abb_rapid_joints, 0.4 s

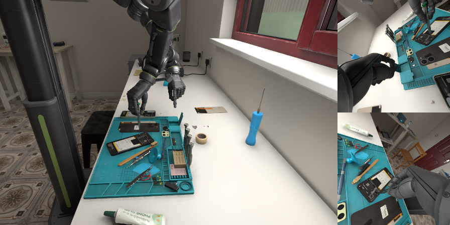R joints 64 34 -129 97 -95 70 40, 256 -228 857, -1 0 -100, -88 -48 1, 3, tips 13 31 105, 20 46 105, 6 48 106, -8 34 52, -18 34 47. L joints 59 -2 -120 53 114 -18 -45, 421 -120 842, -6 0 -100, -13 99 1, 0, tips 28 -65 79, 24 -89 104, 5 -33 54, -8 -32 49, -18 -31 46. Torso joints 924. Base. Camera 189 -866 1180, 24 86 -45, 96 -26 2
T_ROB_R: MoveAbsJ [64.4,33.9,-128.8,96.8,-95.3,70.0,39.9], vmax, fine, tool0;
T_ROB_R: g_MoveTo 3.0;
T_ROB_R: Set_thumb [13.4,31.3,104.7];
T_ROB_R: Set_index [20.2,46.1,105.2];
T_ROB_R: Set_middle [5.8,47.7,105.7];
T_ROB_R: Set_ring [-7.9,33.8,52.1];
T_ROB_R: Set_little [-18.2,33.6,46.9];
T_ROB_L: MoveAbsJ [58.5,-2.4,-120.4,53.0,113.7,-18.1,-44.6], vmax, fine, tool0;
T_ROB_L: g_MoveTo 0.0;
T_ROB_L: Set_thumb [27.7,-65.2,79.1];
T_ROB_L: Set_index [23.6,-89.1,104.2];
T_ROB_L: Set_middle [4.6,-33.4,53.7];
T_ROB_L: Set_ring [-7.9,-31.7,49.4];
T_ROB_L: Set_little [-18.2,-31.3,46.2];
Set_torso [924.0];
Set_base [0.0,0.0,0.0];

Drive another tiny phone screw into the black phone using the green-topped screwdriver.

T_ROB_R: MoveAbsJ [64.3,33.7,-128.4,95.7,-93.8,70.6,38.2], vmax, fine, tool0;
T_ROB_R: g_MoveTo 0.0;
T_ROB_R: Set_thumb [13.0,35.7,103.3];
T_ROB_R: Set_index [19.8,44.9,104.8];
T_ROB_R: Set_middle [5.5,44.2,104.2];
T_ROB_R: Set_ring [-7.9,33.9,52.0];
T_ROB_R: Set_little [-18.0,33.7,46.8];
T_ROB_L: Set_thumb [27.7,-65.3,78.9];
T_ROB_L: Set_index [24.0,-92.3,102.3];
T_ROB_L: Set_middle [4.6,-33.4,53.6];
T_ROB_L: Set_ring [-7.9,-31.8,49.3];
T_ROB_L: Set_little [-18.1,-31.3,46.1];
